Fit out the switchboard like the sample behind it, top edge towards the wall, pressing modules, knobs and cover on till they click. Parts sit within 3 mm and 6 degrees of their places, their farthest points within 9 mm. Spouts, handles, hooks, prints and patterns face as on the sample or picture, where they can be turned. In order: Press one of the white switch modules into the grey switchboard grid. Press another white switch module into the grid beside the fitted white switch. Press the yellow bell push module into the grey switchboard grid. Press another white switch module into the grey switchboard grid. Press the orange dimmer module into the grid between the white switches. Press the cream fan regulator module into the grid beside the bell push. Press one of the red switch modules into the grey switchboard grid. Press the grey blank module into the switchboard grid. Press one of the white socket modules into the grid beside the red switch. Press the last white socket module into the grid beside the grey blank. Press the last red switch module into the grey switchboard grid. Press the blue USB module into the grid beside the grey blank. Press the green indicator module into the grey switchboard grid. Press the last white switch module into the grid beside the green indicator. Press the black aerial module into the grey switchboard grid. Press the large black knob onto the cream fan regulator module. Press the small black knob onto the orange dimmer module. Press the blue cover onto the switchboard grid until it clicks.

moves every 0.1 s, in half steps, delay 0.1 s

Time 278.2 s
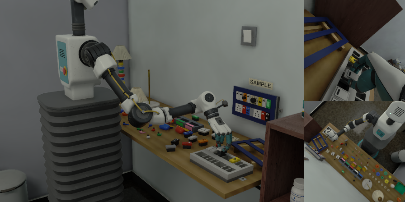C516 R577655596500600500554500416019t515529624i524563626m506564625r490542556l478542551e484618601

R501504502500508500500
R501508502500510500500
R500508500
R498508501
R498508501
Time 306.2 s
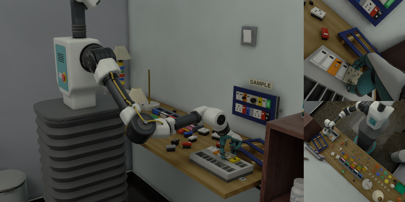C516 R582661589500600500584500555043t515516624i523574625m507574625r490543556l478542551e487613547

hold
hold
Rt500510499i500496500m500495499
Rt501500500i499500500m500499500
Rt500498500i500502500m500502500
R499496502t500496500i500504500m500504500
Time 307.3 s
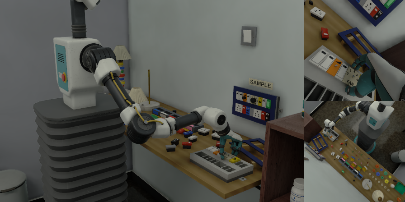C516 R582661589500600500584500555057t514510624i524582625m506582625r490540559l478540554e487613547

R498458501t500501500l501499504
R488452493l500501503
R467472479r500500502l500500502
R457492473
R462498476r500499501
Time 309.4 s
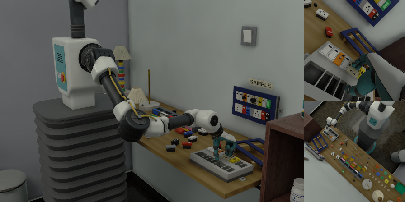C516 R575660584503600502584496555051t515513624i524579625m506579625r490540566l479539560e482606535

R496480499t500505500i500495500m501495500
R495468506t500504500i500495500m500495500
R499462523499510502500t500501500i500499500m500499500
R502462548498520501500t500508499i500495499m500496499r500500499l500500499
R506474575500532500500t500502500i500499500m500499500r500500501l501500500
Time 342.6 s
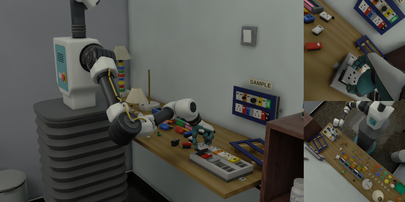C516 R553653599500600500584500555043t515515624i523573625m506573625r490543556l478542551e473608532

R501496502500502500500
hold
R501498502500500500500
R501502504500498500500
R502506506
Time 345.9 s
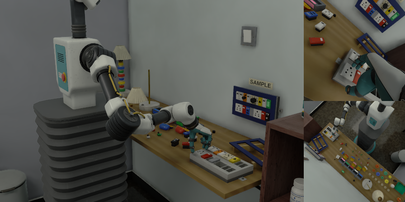C516 R549656595500600500583500555056t515511624i524582625m506582625r490541565l478539559e472601525

R488504495
R496510501
R501518504
R501524504
R501528502
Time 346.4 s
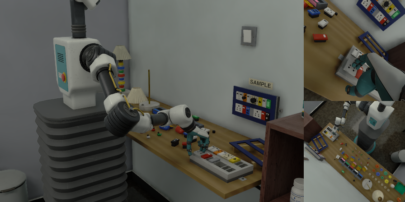C516 R547659593500600500583500555055t515511624i524582625m506582625r490540566l478539559e472595522

R498528501
Ri501503501
hold
Ri502505502m501503502
Rm501504502
Rt500498500i503510501m501508502
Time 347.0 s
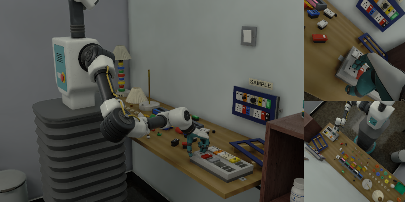C516 R548660594503600502583496555052t515511624i522578625m506579624r490540566l478539559e469602525

R494510495t500497500i503512501m501510502
R494494495i503513501m501511502
R499482498i503512500
R501472504i501503500m501507501
R502464522i499496500m500499499
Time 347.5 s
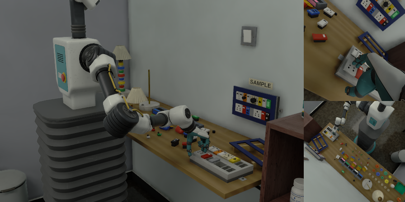C516 R547658593501600501584499555066t515509625i525591626m507589627r490540566l478539559e471596522

R506464542498498501500i498494500m499496499
R512472561498496501500m499495499
R515484571498494501500
R516494575500494500500
R518496582500494500500
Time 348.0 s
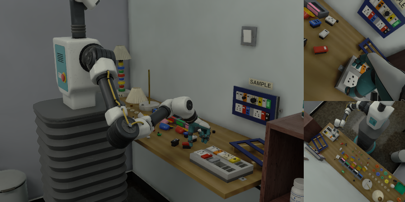C516 R550652605500600500582500557062t515508624i524585626m506585625r490540566l478539559e471612535

R523498598500494500500
R525498612500494500500
R524498618500492500500
R525498620500492500500
R525498620500492500500
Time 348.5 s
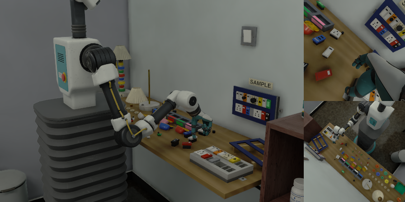C516 R556652631500600500578500562062t515508624i524585626m506585625r490540566l478539559e472633578

R524498618500492500500
R526496615499492498500
R526496617499492498500
R524496618499494498500
R523498612499494498500
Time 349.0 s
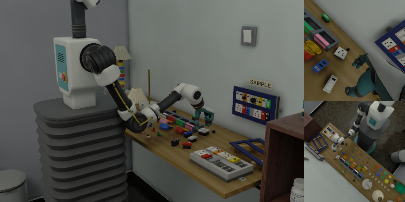C516 R563652661499600500574501568062t515508624i524585626m506585625r490540566l478539559e477628612

R521504606501494498500
R519514592502494499500
R515530571502496499500
R509536545
R502528520
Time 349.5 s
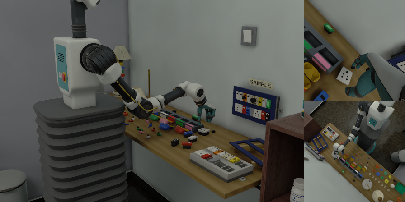C516 R568656684499600500570501571062t515508624i524585626m506585625r490540566l478539559e483617629

R499510502
R497502497500500500500
hold
hold
hold
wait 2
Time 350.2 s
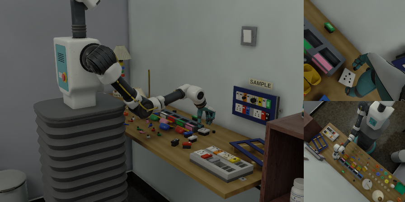C516 R569659685499600500570501571062t515508624i524585626m506585625r490540566l478539559e483617630

R496496499
hold
R496496499
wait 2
R498512501
R498526501499500498500
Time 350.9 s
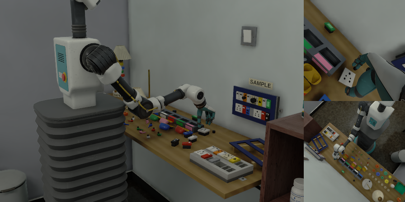C516 R568659685499600500570500571062t515508624i524585626m506585625r490540566l478539559e483617630

R498532501
R498526501
R498518501
R498512501
hold
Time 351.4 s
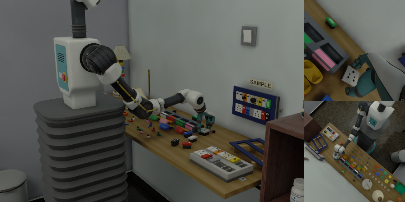C516 R569666685500600500570500571062t515508624i524585626m506585625r490540566l478539559e483617629

hold
R496496501
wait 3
Rt500504500i500496500m500495500
hold
Rt500504500i500496500m500495500
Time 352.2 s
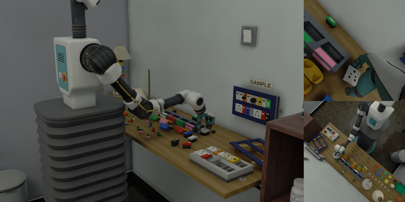C516 R569667685500600500570500571061t515509624i524584626m506584625r490540566l478539559e483617629

Rt500504500i500495500m500495500
Rt500504500i500495500m500495500
Rt500504500i500495500m500495500
Rt500504500i500495500m500495500
Rt500499500i500495500m500499500
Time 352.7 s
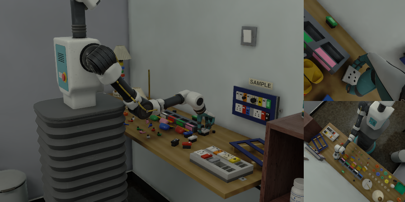C516 R569667685500600500570500571047t515515625i524577626m506576626r490540566l478539559e483617629

Rt500501500i500499500m500499500
Rt500509499i500497499m500496499r500500499l501500499
Rt501518498i499494499m500493498r500500497l501500497
Rt501521496i499492498m500491497
R498494501i499491498m500491497r500500497
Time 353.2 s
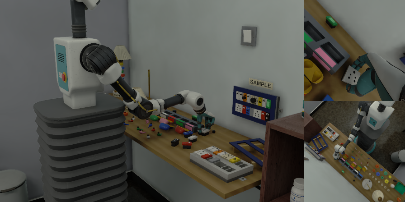C516 R569667685500600500570500571044t515516625i524575625m506575626r490540564l479539557e483617629

R498478501t501520496i499489498m500489497r500500497l501500498
R498458501l501501498
R498436501r500500497l500501498
R497426497m499489497r500500497l500500498
R502434479
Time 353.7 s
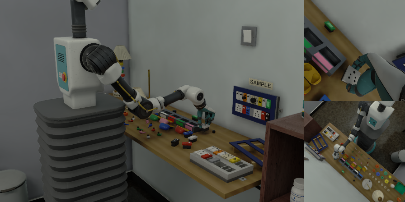C516 R569658685500600500570500571043t515517624i523574625m507574625r490540560l479540554e483617630

R508454456500502500500t502520496r500501498l500501498
R515474425500504500500
R520486404501504502500
R519494396501504502500r499501499l500501499
R518494405500506500500
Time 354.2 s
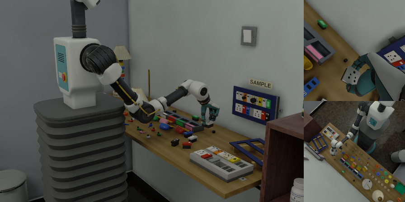C516 R572650669500600500572500569043t515516624i523574625m506574625r490541558l479541552e485620622

R514496427
R508496450r500501499l500500499
R505496474
R500498492
hold
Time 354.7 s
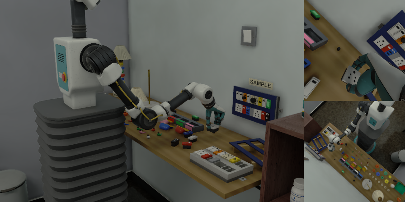C516 R575650654500600500574500568043t515516624i523574625m506574625r490542556l478542551e488624609

hold
hold
B498503500
B493511500
R494494502 B487522500
B481531500
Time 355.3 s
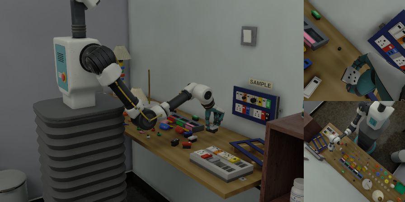C516 R573651655499600500574500568043t515516624i523574625m506574625r490542556l478542551e486624610

B477537500
B476539500
B478536500
R507500496500502500500 B483528500
B489517500
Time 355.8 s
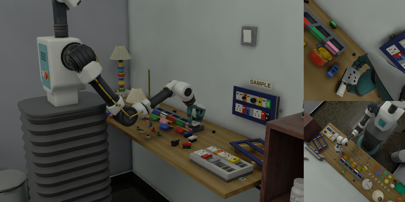C516 R551649666500600500574500568043t515516624i523574625m506574625r490542556l478542551e466624619

hold
hold
hold
hold
R491494505
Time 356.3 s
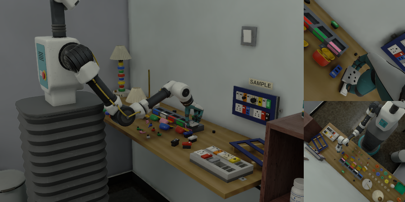C516 R550651666500600500574500567043t515516624i523574625m506574625r490542556l478542551e462624621

hold
hold
Rt500520496r500501499
hold
hold
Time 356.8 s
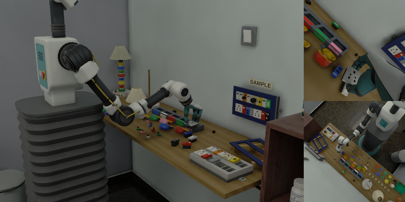C516 R549650667500600500574500567043t515516624i523574625m506574625r490542556l478542551e462624621

R502496479
R507496452500502500500
R515496416500504500500
R521496394500506500500
R524496382500506500500
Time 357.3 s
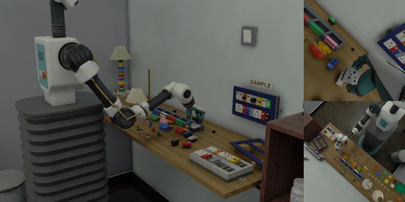C516 R552650655500600500575500566043t514516624i523574625m506574625r490543556l478542551e463624613

R524496382500506500500
R524496384500506500500
R522496385500506500500
R522496385500506500500
R524496382500506500500
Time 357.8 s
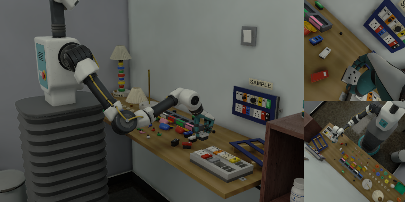C516 R559650625500600500579500562043t514516624i523574625m506574625r490543556l478542551e467620584

R524496382500506500500
R524496382499506498500
R524496384499506498500t502520496
R524496384500506500500
R522498391500506500500
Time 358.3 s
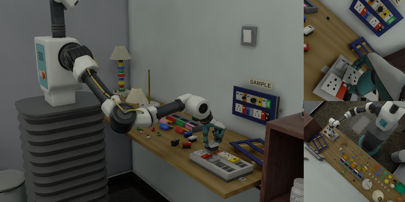C516 R565650595500600500582500558043t514516624i523574625m506574625r490543556l478542551e469607560

R519504403500506500500
R515514423
R511520445498504499500
R504516470
hold
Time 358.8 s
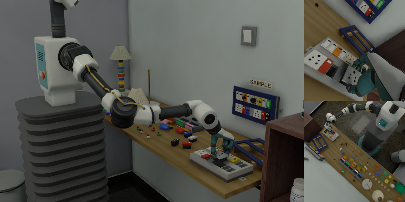C516 R570654574500600500584500554043t515516624i523574625m506574625r490543556l478542551e470599553

R498498501500500500500
hold
R497496503
R497498503
R499502502500498500500
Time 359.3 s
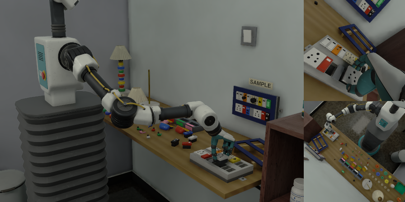C516 R570654573500600500584500554043t515516624i523574625m506574625r490543556l478542551e470599553

R501506504500496500500
R499508504
R499508502
R496508501
R496508501
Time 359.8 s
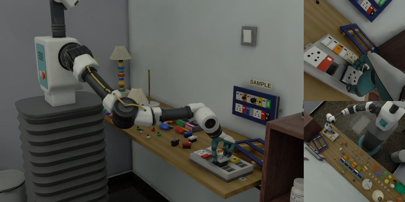C516 R570657574500600500583500555043t515516624i523574625m506574625r490543556l478542551e471600555

R496508501
R498508501
R499508502
R499508502
hold
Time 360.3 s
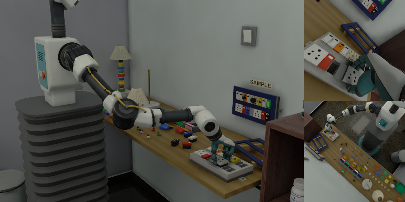C516 R570660574500600500583500555043t515516624i523574625m506574625r490543556l478542551e471602557

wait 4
R497496503
hold
hold
Rt502516497i500492499m500492498
Rt501506500i500497500m500497500
Rt500499500i500501500m500501500
Rt500497500i500503500m500503500
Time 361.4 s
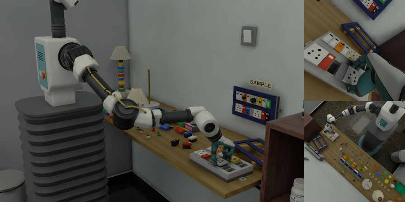C516 R570661574500600500583500555044t515516624i524574625m506574625r490543556l478542551e471602558

Rt500496500i500505500m500505500
Rt500495500i500507500m500508500r500499502l500499501
Rt500498500i500505500m500505500r500498506l501498506
Rr500499504l500498504
R496494501t500501500r500499507l501498504
